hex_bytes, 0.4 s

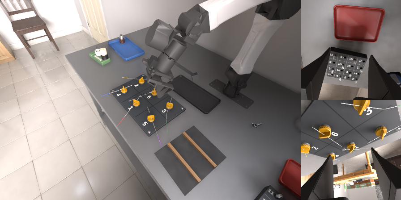R 27 399 405, -50 86 -9, 18 1 -98, 75. L 432 357 76, -4 100 2, 59 4 -81, 75. Camera 496, -1 75 66, 100 1 0

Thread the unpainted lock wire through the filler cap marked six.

8C3C256367469276B7000800801800800800800000
